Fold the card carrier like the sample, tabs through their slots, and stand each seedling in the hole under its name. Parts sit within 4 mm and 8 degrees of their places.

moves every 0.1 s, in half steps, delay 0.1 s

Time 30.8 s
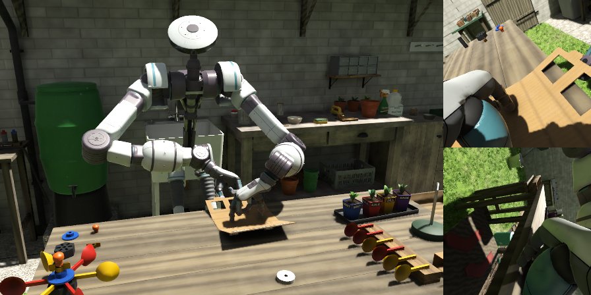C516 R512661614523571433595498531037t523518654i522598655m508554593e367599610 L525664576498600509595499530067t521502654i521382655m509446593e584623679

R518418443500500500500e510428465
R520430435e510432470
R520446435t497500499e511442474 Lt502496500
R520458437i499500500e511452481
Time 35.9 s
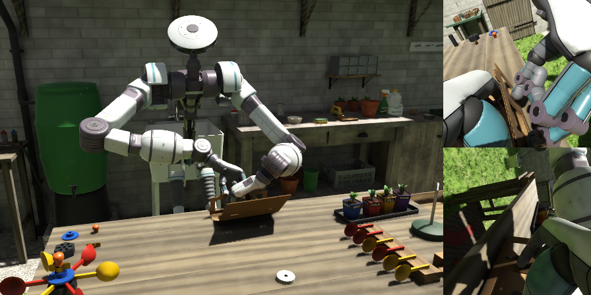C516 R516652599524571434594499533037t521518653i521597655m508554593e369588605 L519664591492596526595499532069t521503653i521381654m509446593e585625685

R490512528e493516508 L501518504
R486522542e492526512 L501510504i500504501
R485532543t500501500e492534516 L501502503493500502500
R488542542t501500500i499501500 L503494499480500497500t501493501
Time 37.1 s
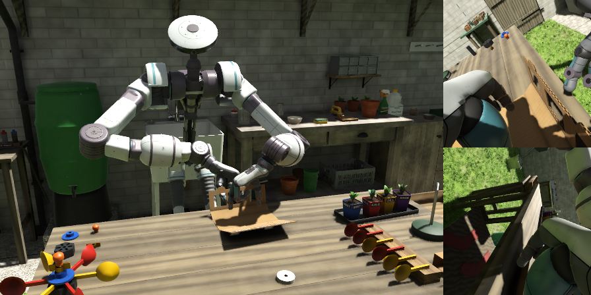C516 R512658610524571434595498532038t521518653i521598655m508554593e366595609 L525650576499600500595501532067t521502653i521383654m509446593e589619682

R501490496502500501500 L527460422496500499500
R501492496 L527468414494500498500
R501492496502500501500 L529470410
R501492496 L531470409497500497500
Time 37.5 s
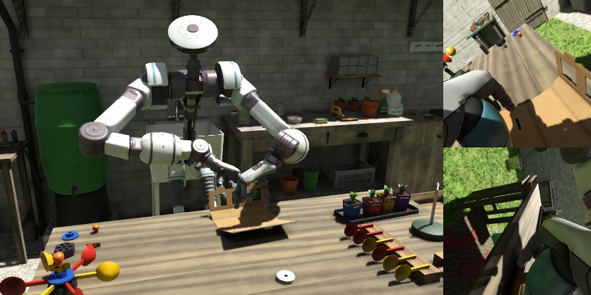C516 R512656609523572435595498532038t521518653i521598655m508554593e367593608 L531642558500600498595501532067t521502653i521383654m509446593e583612668

R501492496502500501500 L529474410495500496500
R501492496502500501500 L528482412
R501490496502500501500 L527496414494500498500
R501490498 L526512418492498497500
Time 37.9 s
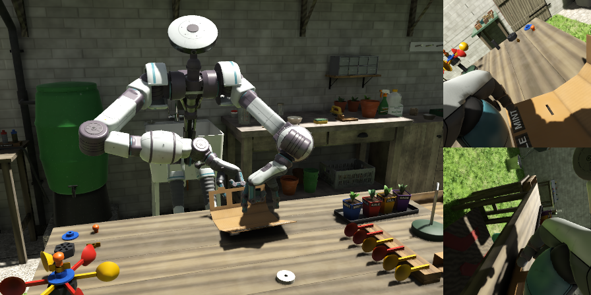C516 R513654609523573435595499532038t521518653i521598655m508554593e367591607 L537638538500600496595501532067t521502653i521383654m509446593e574602653

R501492498502500501500 L523532432493498496500
R501494496 L517546451493500496500
R501494496502500501500 L509550474
R501494498 L503546491
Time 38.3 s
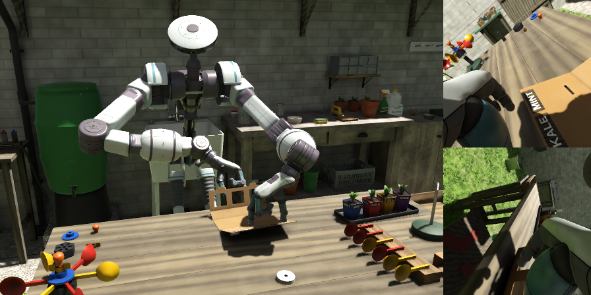C516 R513652608522574436595499532038t521518653i521598655m508554593e367589606 L541646527502600492595501532067t521502653i521383654m509446593e566598646

L500532500
R500498500
hold
hold
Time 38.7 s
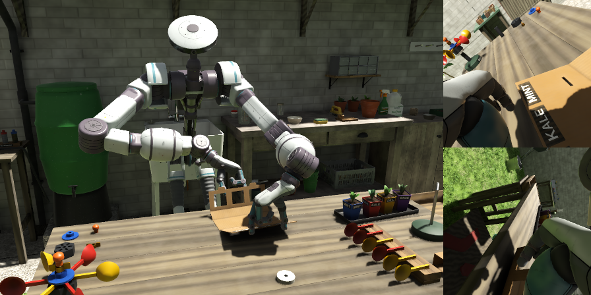C516 R513651608522574436595499532038t521518653i521598655m508554593e367588606 L541650527502600491595501532067t521502653i521383654m509446593e565599646

hold
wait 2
R499500502
hold
hold
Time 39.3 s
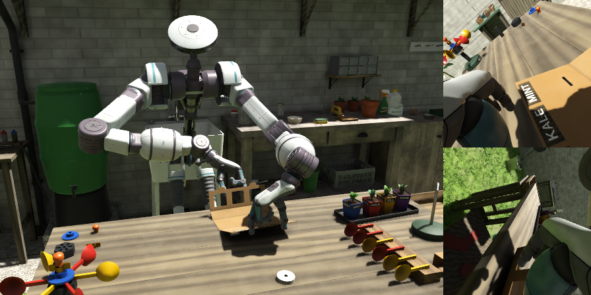C516 R513651608522574436595499532038t521518653i521598655m508554593e367589606 L541650527502600491595500532067t521502653i521383654m509446593e565600646

L500502500
hold
L499504502
R501498492502500501500 L501512504498498499500
R504494482504498501500 L502524507498496499500e514514515
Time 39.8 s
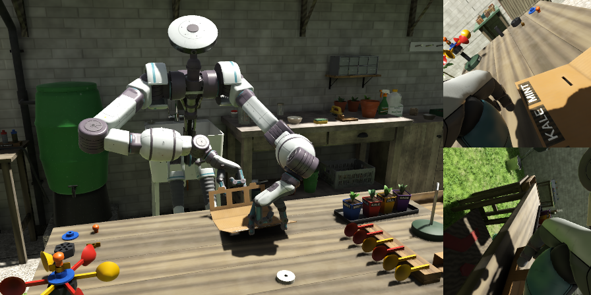C516 R513651608522574437595499532038t521518653i521598655m508554593e367588606 L541651527502600491595500532067t521502653i521383654m509446593e566601647

R505492479504498501500 L501528509498496499500
R506494477504498501500 L501524509
R506494477e506474489 L500516513
R505492479502498501500 L495506513498498499500
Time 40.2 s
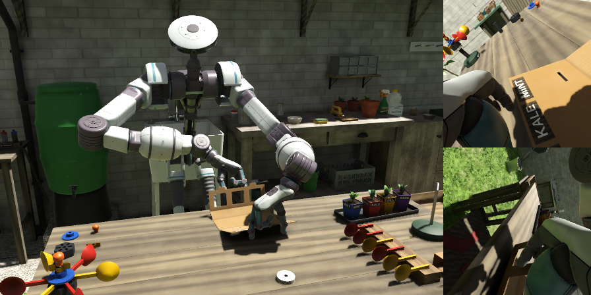C516 R514650603523576439594499533038t521518653i521598655m508554593e368583603 L541656529503599490594500534067t521502653i521383654m509446593e568604650

R507488475504498501500 L495494513496498499500
R511486468506500502500 L496484511492500497500
R517484457508500503500 L495478513490502499500t501500500
R520488450509500503500i501499500 L495478515490500499500
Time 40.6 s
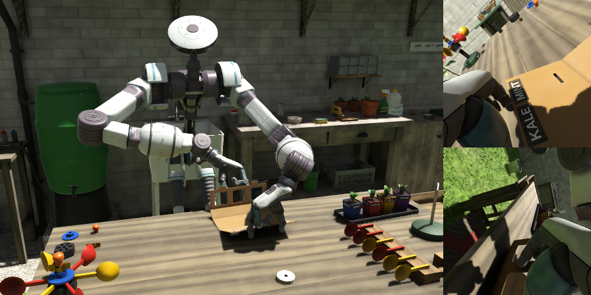C516 R516648597522578441594499534038t521518653i521598655m508554593e371576601 L540654532505599486594500535067t521502653i521383654m509446593e572607655

R521492446511500504500 L495476515491500497500
R521500444513500505500 L495476515489500496500
R518508447513500505500t499501500 L495480515489500496500
R516516453513500505500e537454483 L495482515489500496500t502500500i501499501
